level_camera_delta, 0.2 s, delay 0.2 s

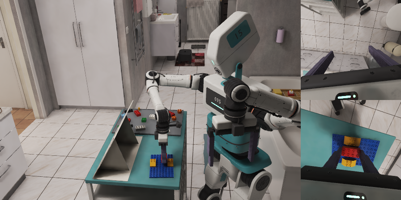R 21 965 1261, 0 100 0, -4 0 -100, 62. L 239 617 775, 0 100 0, 99 0 10, 128. Base. Camera 1016, -2 44 90, 100 6 0

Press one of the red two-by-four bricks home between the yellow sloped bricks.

R501517500500500500490 L500500500 B500500500
